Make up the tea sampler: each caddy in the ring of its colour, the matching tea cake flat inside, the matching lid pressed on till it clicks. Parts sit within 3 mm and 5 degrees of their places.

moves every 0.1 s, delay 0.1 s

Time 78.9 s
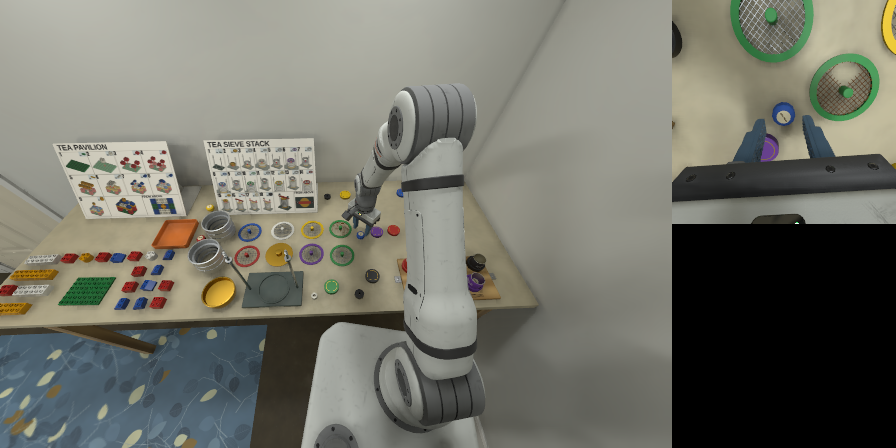C552 R526674379500600500426500567044e533541324 E508551

R501519499
R500512500
R500505500
hold
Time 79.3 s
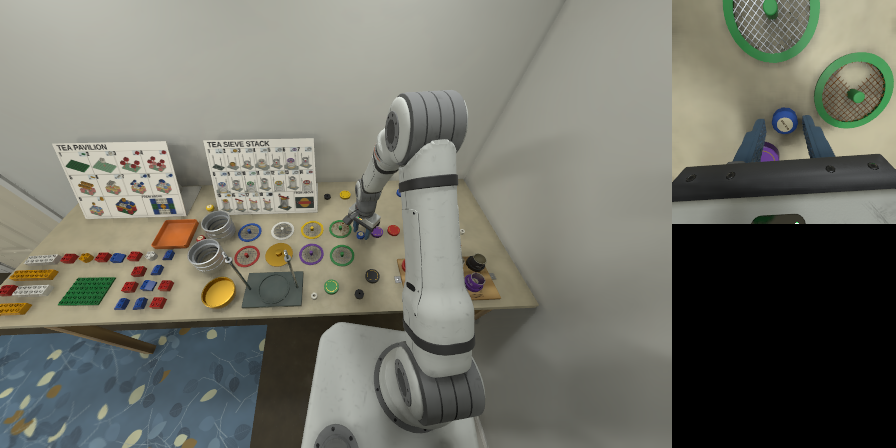C552 R526680379499600500426500567044e533545327 E508551

hold
R500499499500500500476
hold
hold
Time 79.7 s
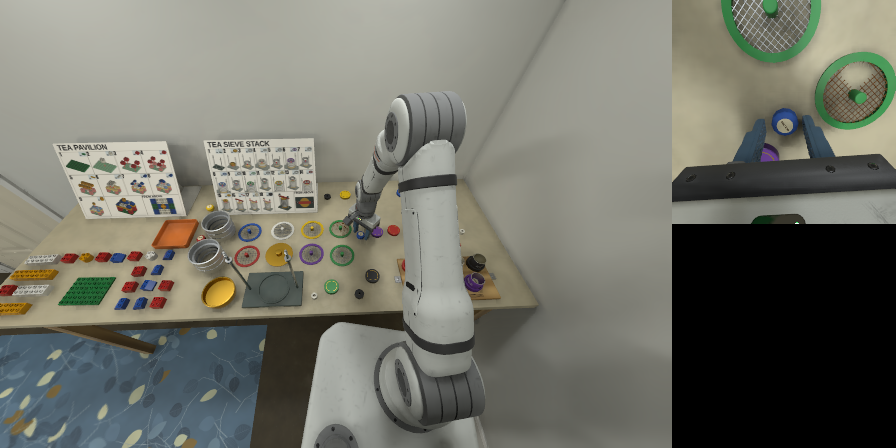C551 R526681379499600500426500567044e533545328 E508551

hold
hold
R500500500
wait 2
R500489500
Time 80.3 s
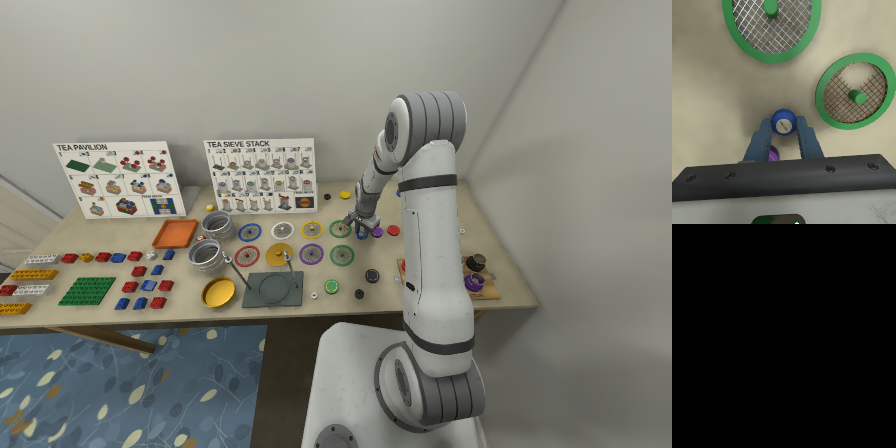C551 R526681379499600500426500567029e533545328 E508551

R501477499
R510464493
R521461485
R534467475
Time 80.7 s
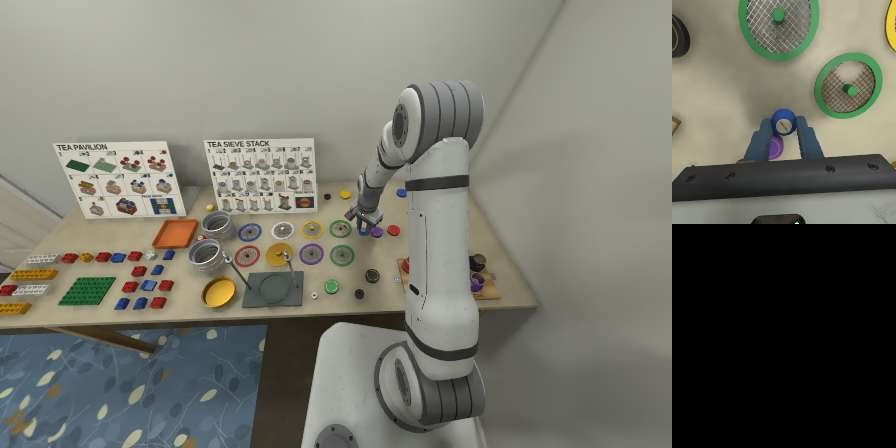C552 R529671377499600500426499567029e535540323 E508551

R543479469
R547489465
R548494464
R549497464
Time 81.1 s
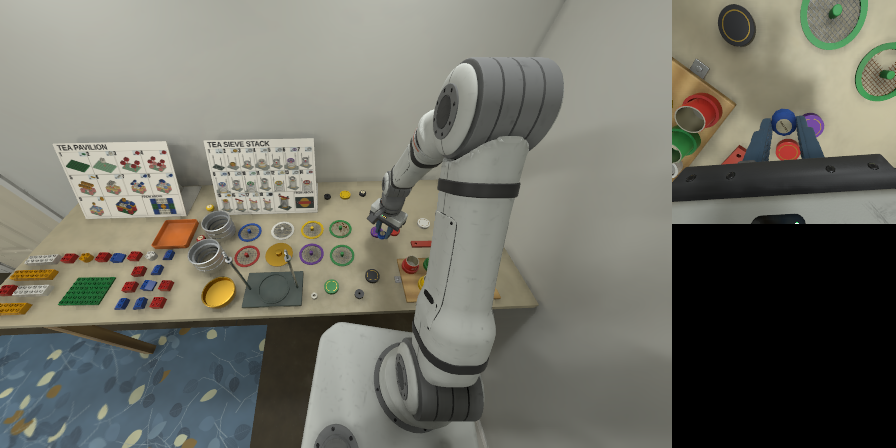C551 R545663365499600500426499567029e543530311 E508551

R549498464
R549500464
R549500464
R549500464
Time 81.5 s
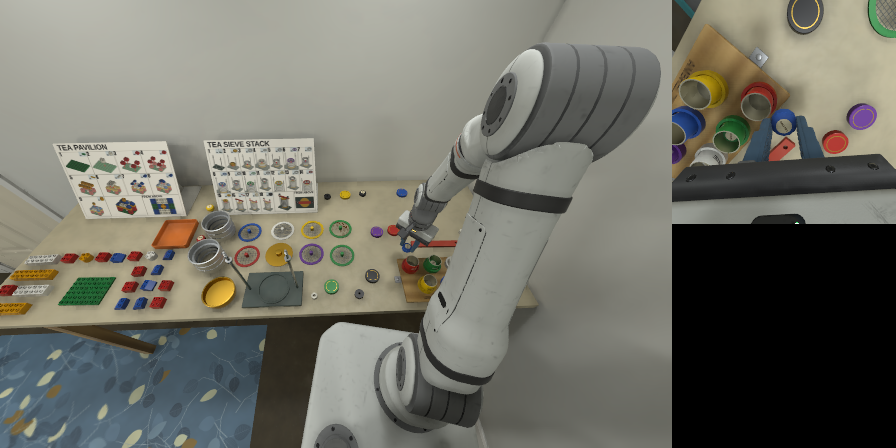C551 R565662351499600500426499567029e553526302 E508551

R549500464
R549501464
R549500465
R546500467
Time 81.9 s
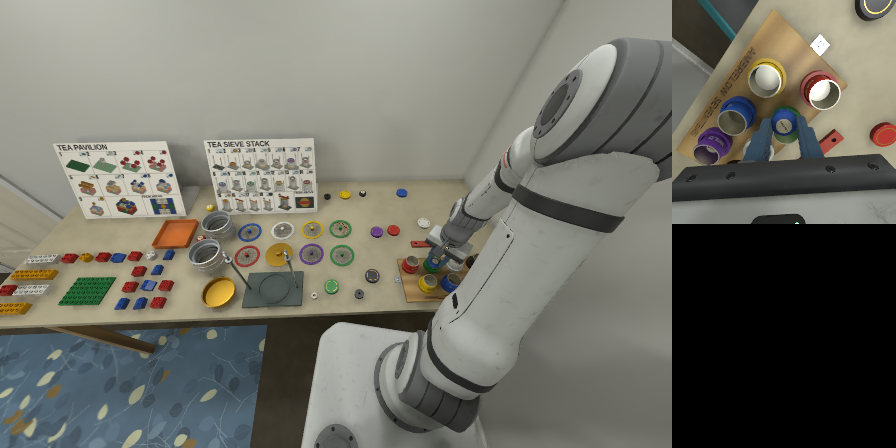C551 R584663336499600500426499567029e562524295 E508551

R540500471
R525501482
hold
R501500499
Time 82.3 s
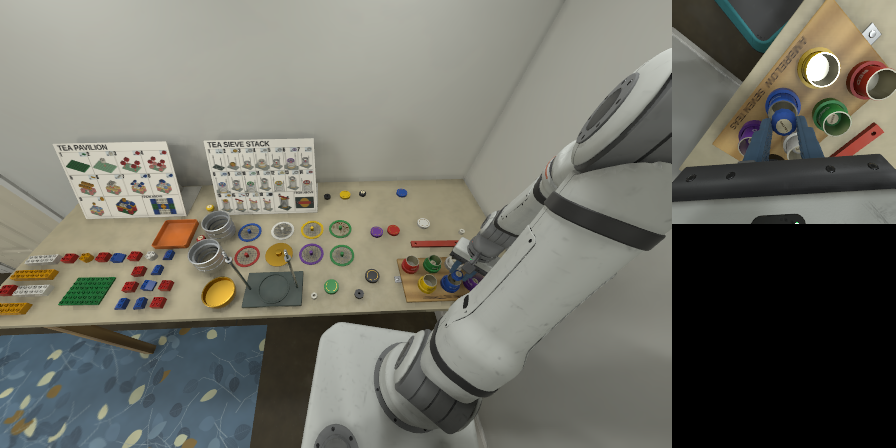C551 R597663327499600500426499567029e568524290 E508551

hold
hold
R500510501
R500518501
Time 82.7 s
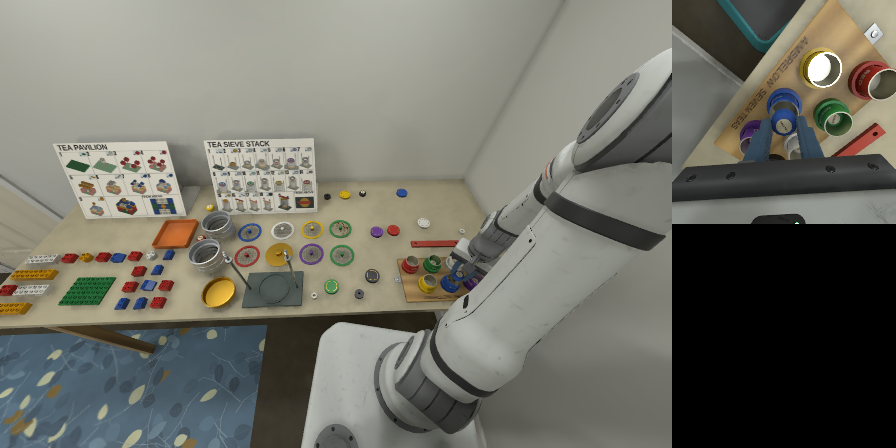C551 R597663327500600500426500567029e569524290 E508551

R501520501
R500514500
hold
R500502500501500500515
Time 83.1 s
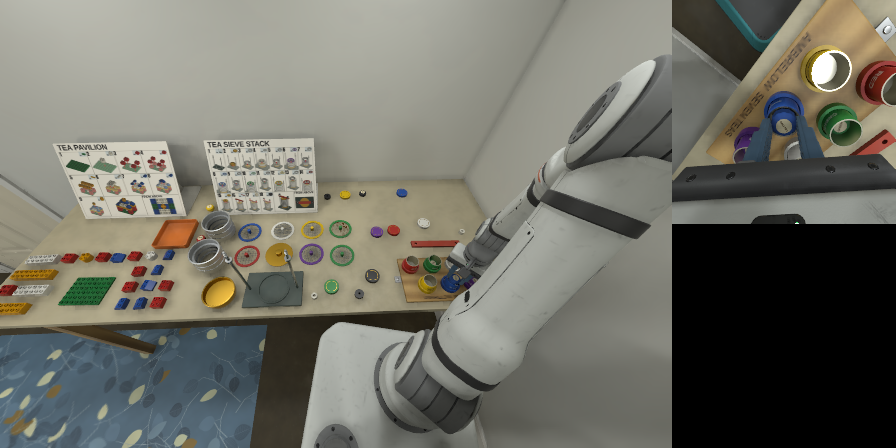C551 R597670327500600500426500567029e573527295 E508551

R500500500500500500507
hold
hold
hold
